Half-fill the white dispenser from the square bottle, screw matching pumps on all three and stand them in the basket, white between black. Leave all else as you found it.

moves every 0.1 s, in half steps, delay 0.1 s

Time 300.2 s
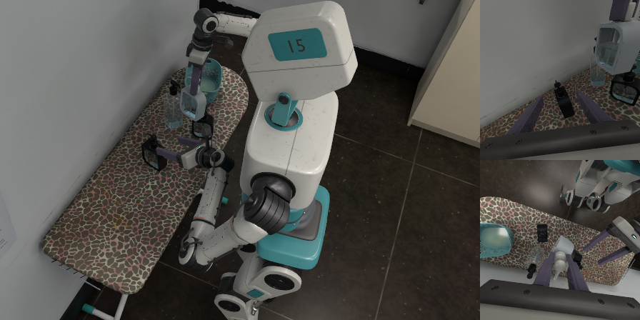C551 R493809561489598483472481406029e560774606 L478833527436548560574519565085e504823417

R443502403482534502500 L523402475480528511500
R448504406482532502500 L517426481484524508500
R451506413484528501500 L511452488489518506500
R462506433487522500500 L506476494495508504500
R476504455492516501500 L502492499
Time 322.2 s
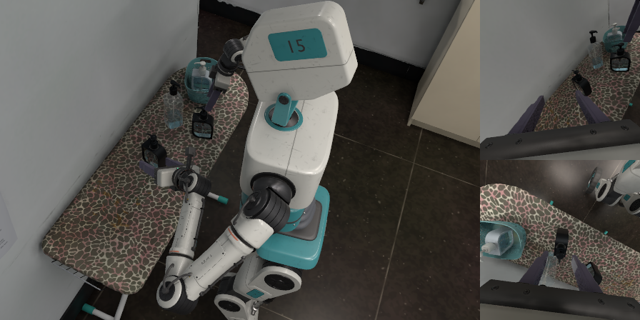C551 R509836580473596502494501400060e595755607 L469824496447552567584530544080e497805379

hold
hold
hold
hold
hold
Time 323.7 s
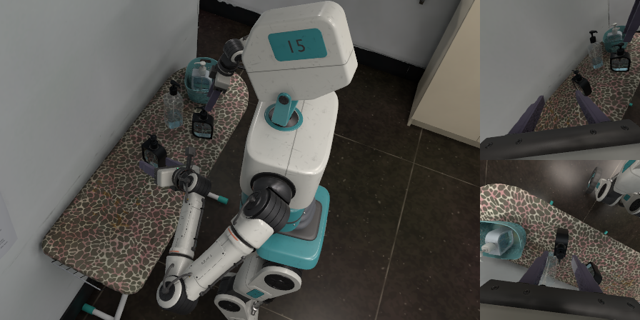C551 R509836580473596502494501400060e595755607 L469824496447552567584530544080e497805379

R496514499
R492530501
R489540499
R487546500
R485548501500498500500
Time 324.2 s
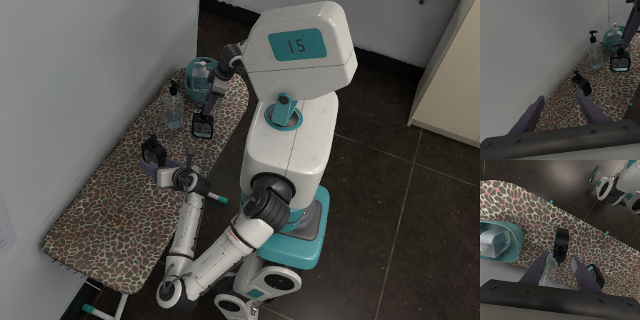C551 R507843580473596502494501400060e593759608 L469824496447552567584530544080e497805379

R485546501
R489540499
R492532501
R494516502
hold
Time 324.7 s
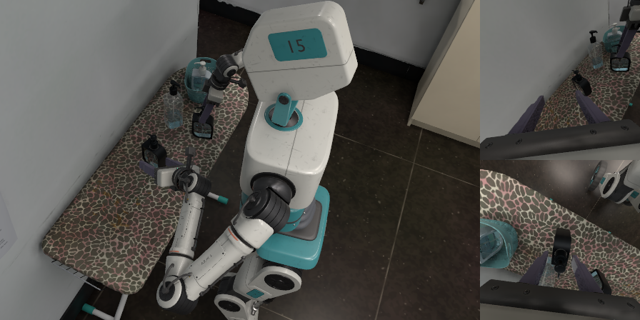C551 R504854580473596502495500400060e589768608 L469824496447552567584530544080e497805379

hold
R500500500500500500460
R500500500500500500460
R500500500500500500460
hold
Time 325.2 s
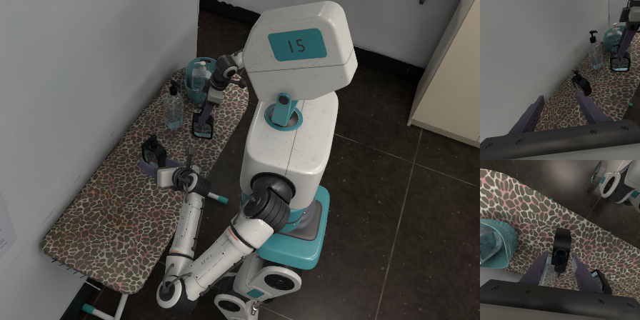C551 R504854580473596502495500400043e588768608 L469824496447552567584530544080e497805379

R500500500500500500460
R500500500500500500490
R500496500500500500490
R502480499500500500490
R502460499
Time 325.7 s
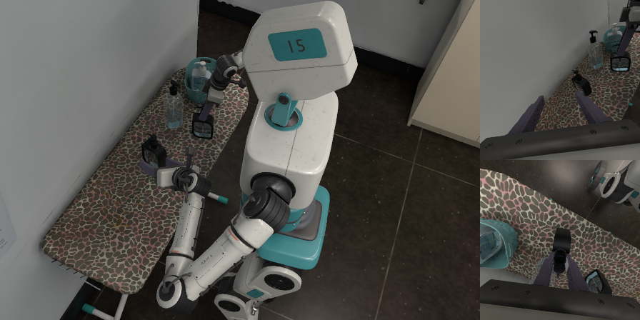C551 R504853580473596502495500400029e588768608 L469824496447552567584530544080e497805379

R504436499
R506418500
R506410500
R507408502
R503412516
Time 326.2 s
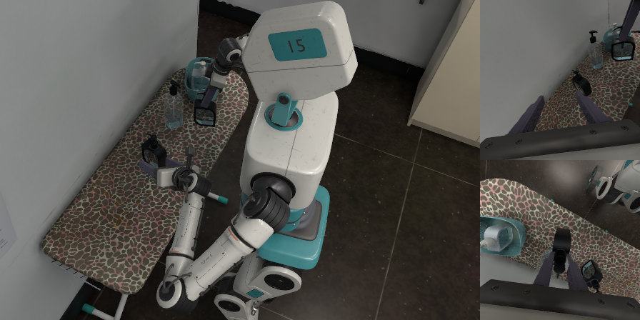C551 R506833580473596502495501400029e592759608 L469824496447552567584530544080e497805379

R502422535e520476495
R497442565
R493460589
R491470598
R492474600
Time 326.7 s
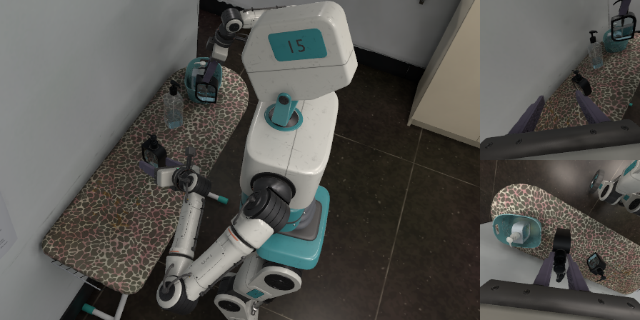C551 R505816596473596501495500400029e597752607 L469824496447552567584530544080e497805379

R493478602503498501500
R493480602
R491482603
R491484603
R492488604
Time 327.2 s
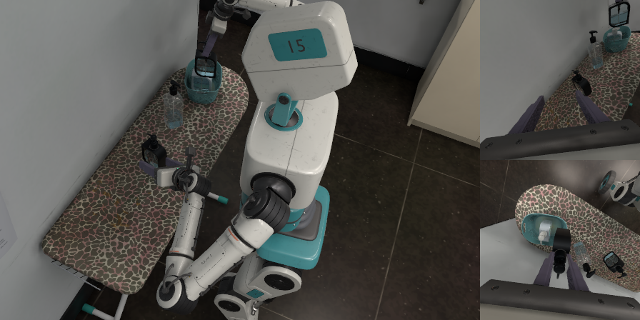C551 R503810624473596501496500400029e595755607 L469824496447552567584530544080e497805379

R492492604
R492496604502500499500
R491506598
R492532568e458516500
R496552537e487506500
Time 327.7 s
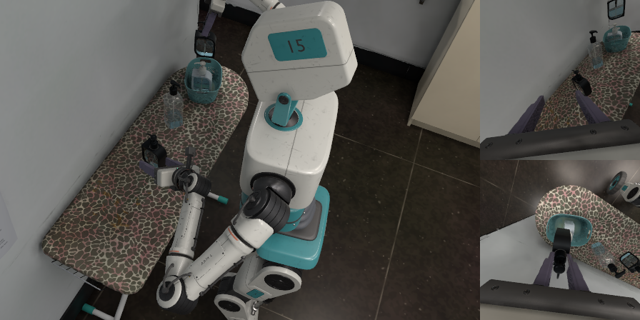C551 R500811652473596500497499400029e579767609 L469824496447552567584530544080e497805379

R500550517e504508499
R500542506e504510499
R500522500
hold
hold
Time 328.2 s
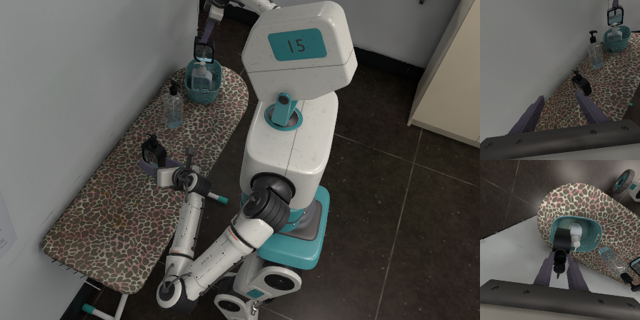C551 R500822655473596502496501400029e578769609 L469824496447552567584530544080e497805379

R500498500
hold
hold
hold
hold
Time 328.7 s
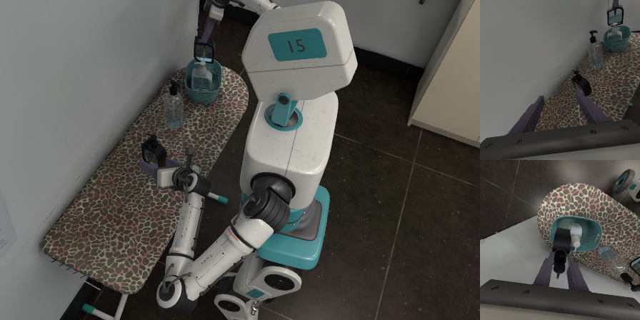C551 R500821655473596502496501400029e578769609 L469824496447552567584530544080e497805379

hold
hold
R500498500
hold
hold
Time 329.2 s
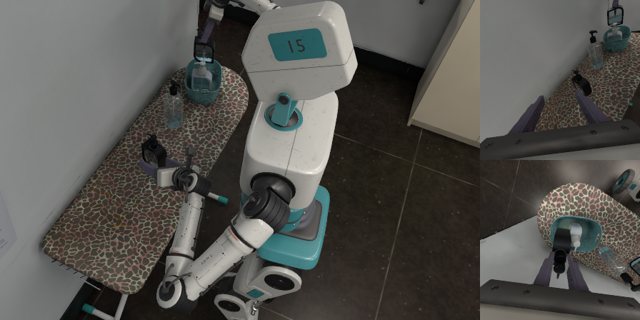C551 R500821655473596502496501400029e578769609 L469824496447552567584530544080e497805379

hold
hold
hold
hold
hold
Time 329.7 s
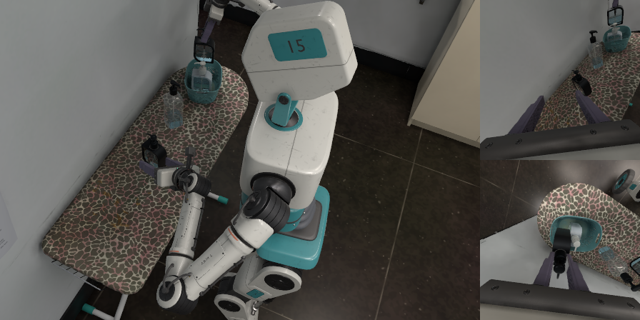C551 R500821655473596502496501400029e578769609 L469824496447552567584530544080e497805379

hold
hold
hold
hold
hold
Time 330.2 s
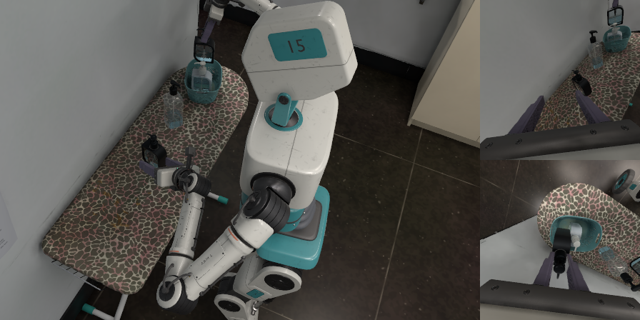C551 R500821655473596502496501400029e578769609 L469824496447552567584530544080e497805379

hold
hold
hold
hold
hold
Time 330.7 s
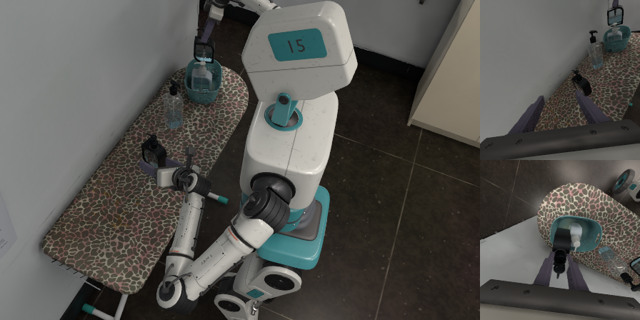C551 R500821655473596502496501400029e578769609 L469824496447552567584530544080e497805379

hold
hold
hold
hold
R500516500
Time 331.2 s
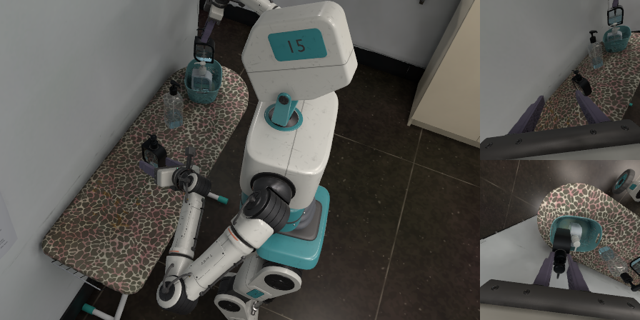C551 R500821655473596502496501400029e578769609 L469824496447552567584530544080e497805379

R500534500
R501550497
R501558497503498501500
R501556497
R501548497500500500500
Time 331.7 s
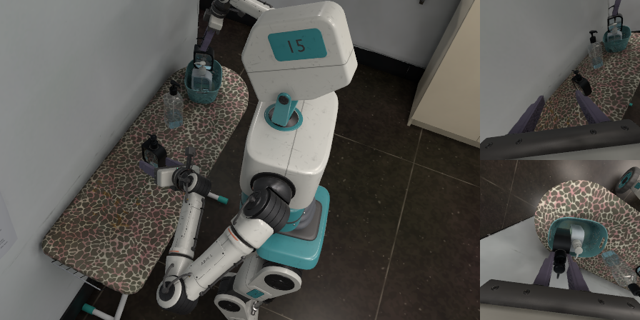C551 R500834655472596502497501400029e579771609 L469824496447552567584530544080e497805379

R499544496
R499542496
R501534497
R501528497
R501526496
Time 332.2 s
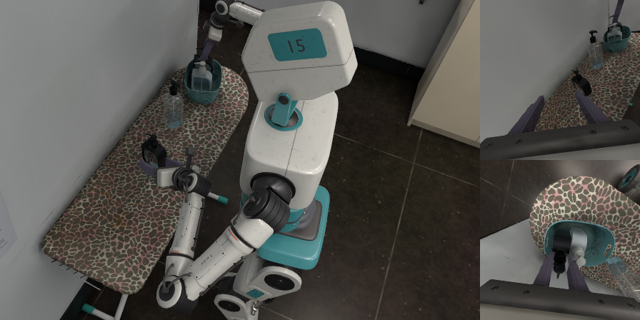C551 R500846654472596502497501400029e579775608 L469824496447552567584530544080e497805379

R501526496
R499522496
R501518497
R502516499
R500514500500500500510
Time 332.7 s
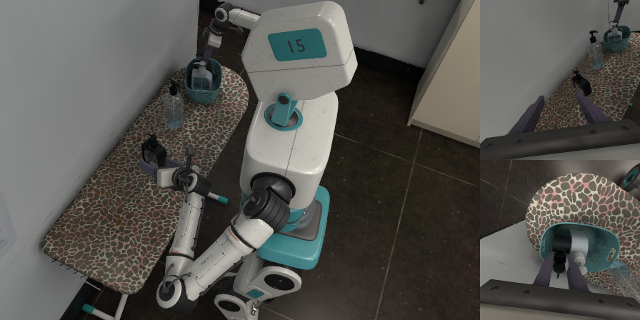C551 R500852653472596502497501400029e579777607 L469824496447552567584530544080e497805379

R499508498500500500507
hold
hold
R500504500
hold
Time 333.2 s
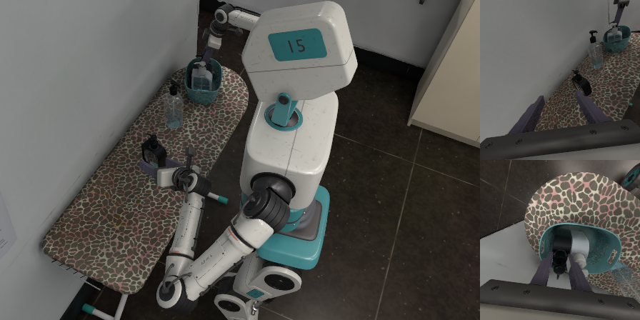C551 R500853653472596502497501400036e579777607 L469824496447552567584530544080e497805379

R500496500
R506480500
R512460498
R516442499
R520432495
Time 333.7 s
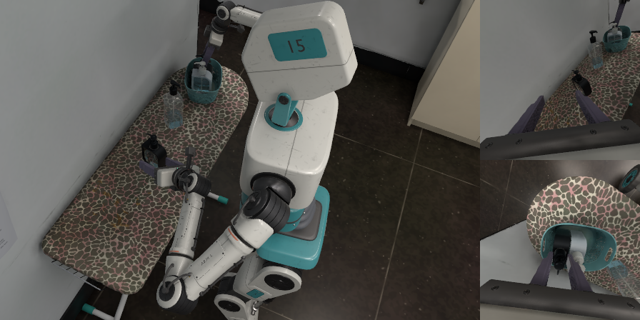C551 R502847653472596502497501400036e581774608 L469824496447552567584530544080e497805379

R521434480500502500500
R517442458500506500500
R513460426501510502500
R510480395501512502512
R505490380498514501500
